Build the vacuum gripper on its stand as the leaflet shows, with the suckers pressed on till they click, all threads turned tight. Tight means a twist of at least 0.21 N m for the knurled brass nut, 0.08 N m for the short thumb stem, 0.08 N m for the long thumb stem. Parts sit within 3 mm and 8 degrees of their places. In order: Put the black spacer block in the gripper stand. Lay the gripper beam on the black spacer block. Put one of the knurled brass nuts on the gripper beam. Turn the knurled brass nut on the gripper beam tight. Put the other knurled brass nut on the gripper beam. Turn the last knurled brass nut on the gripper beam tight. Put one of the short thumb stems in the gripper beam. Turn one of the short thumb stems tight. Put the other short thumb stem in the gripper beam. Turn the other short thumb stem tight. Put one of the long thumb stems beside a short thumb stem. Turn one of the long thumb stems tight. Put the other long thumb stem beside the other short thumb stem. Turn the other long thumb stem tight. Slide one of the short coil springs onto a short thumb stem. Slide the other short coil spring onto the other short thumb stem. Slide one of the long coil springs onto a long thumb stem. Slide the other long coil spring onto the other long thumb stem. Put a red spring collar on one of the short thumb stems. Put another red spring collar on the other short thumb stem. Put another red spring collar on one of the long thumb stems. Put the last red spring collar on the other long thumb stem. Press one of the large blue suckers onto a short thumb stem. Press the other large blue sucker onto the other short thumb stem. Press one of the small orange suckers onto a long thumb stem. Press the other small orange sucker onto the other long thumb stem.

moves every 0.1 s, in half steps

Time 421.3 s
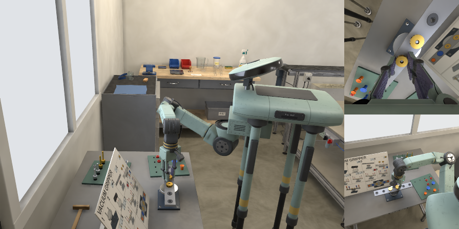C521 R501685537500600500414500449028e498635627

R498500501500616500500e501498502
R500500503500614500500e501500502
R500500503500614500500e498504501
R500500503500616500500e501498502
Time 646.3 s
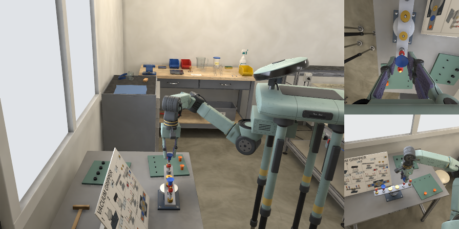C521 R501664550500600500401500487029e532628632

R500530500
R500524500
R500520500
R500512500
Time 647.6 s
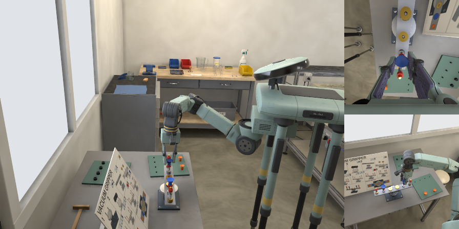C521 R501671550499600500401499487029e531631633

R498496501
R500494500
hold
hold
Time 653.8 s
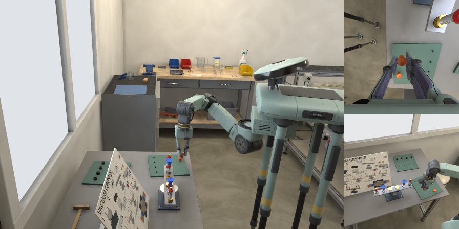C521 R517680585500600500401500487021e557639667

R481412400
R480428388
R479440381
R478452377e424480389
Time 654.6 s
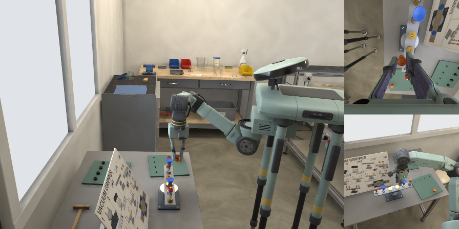C521 R509658534501600500401501487021e530624621

R474486365e467504365
R476492368
R478498377
R480504395
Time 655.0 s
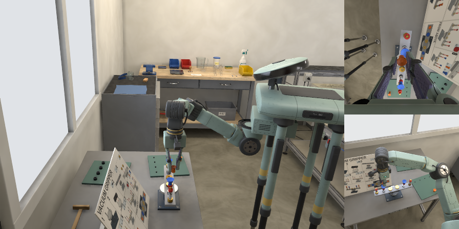C521 R505656508501600501401501487021e526624593

R484508416
R488512446
R492512471
R494510487
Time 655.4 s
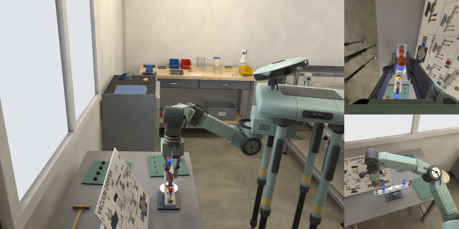C521 R503658498500600500401500487021e527626580

hold
hold
hold
hold
R500516500
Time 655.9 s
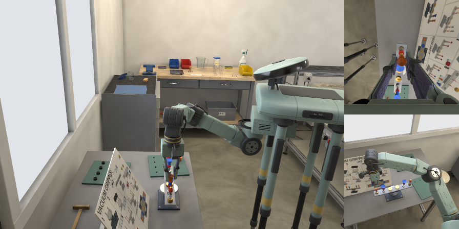C521 R503659497500600500401500487021e526626580

R502530499
R502536499
R500530500
R500524500
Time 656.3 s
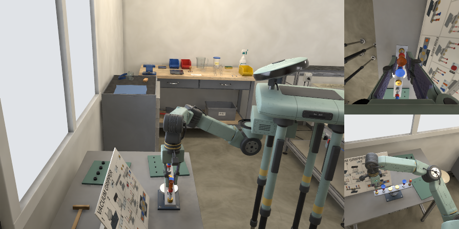C521 R503666497500600500401500487021e525629581

R498520501
R500512500
hold
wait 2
R500508500
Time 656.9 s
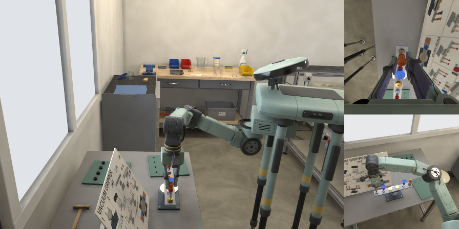C521 R503667497500600500401500487021e524630582

R500514500
R500518500
R499522498
hold
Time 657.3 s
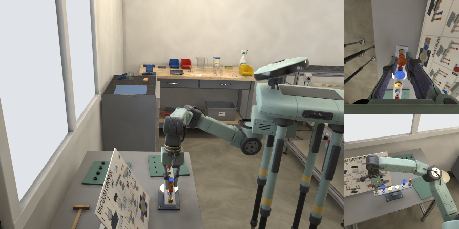C521 R503668497499600499401499487021e524630582

hold
R499508498
R499496498
R500494500
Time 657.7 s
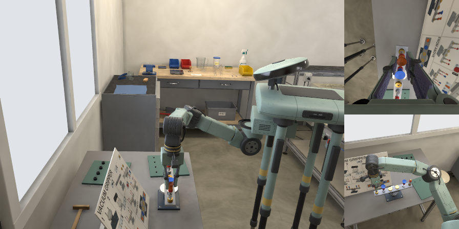C521 R503668497500600500401500487021e524630582

hold
hold
R499494498500500500512
hold
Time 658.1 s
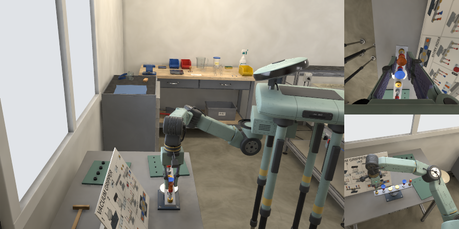C521 R503667497500600500401500487026e524630582

R500496500
hold
hold
hold
R500490500
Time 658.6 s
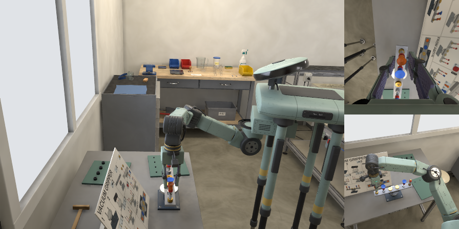C521 R503667497500600500401500487033e524630582

R500476503
R502464512
R504460527
R507466556
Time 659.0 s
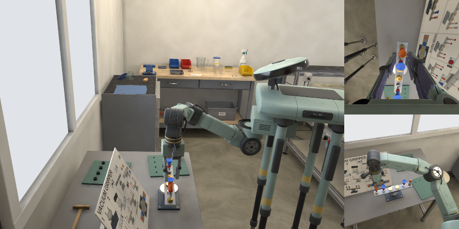C521 R503659501500600500401500487033e526627583

R510478587
R513490612
R516500626
R516508633
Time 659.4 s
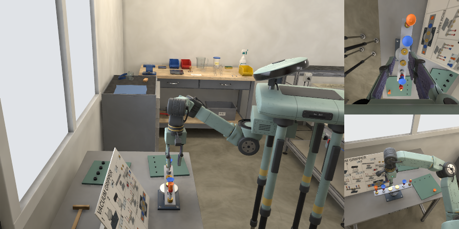C521 R506658524499600499401499487033e526625605

R516514633
R515520631
R516524633
R517528630
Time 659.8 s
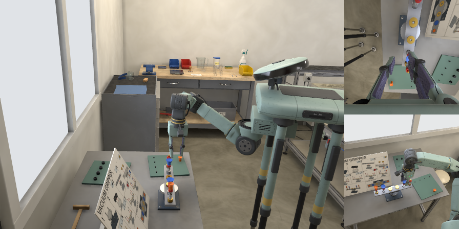C521 R509661548499600499401499487033e532628631

R517530630
R516534628
R514538627e577524603
R515542624e587520597
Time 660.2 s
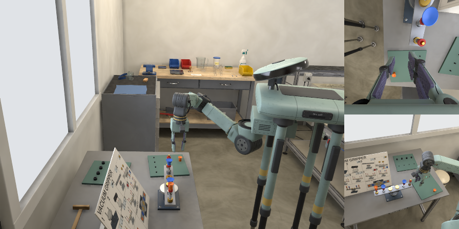C521 R512668575499600499401499487033e545636655

R516546623e601510588
R516552623e601522581
R516558620e602524570
R513564610e597524558
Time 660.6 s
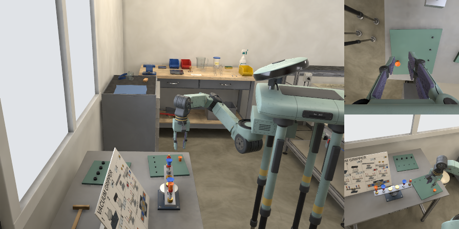C521 R515680603500600499401500487033e565640672

R511568594e579534544
R509568572e557540533
R505560545
R503546523
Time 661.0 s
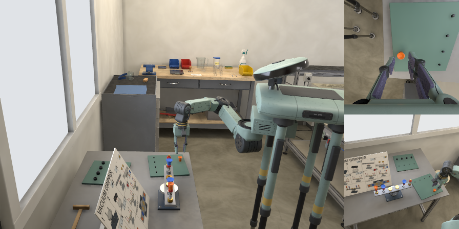C521 R517694616500600499401500487033e579648680

R502530509
R501514502
R500504500
hold
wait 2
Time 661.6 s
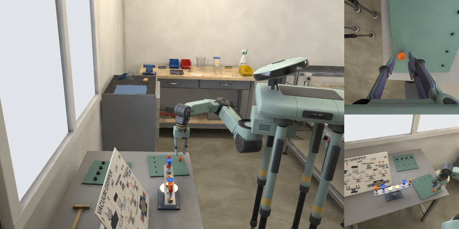C521 R517697617500600500401500487033e580650681

R500510500
R500522500
R500532500
R500532500
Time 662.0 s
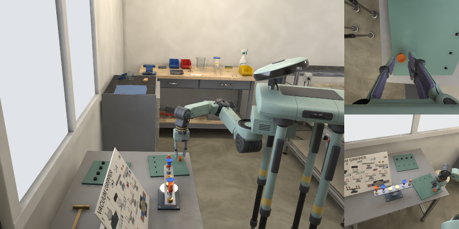C521 R517701617500600500401500487033e580652681

R500526500
R502518499
hold
hold
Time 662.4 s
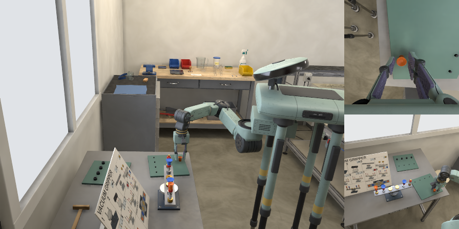C521 R517705617500600500401500487033e580654681

hold
R500500500500500500467
hold
hold
hold
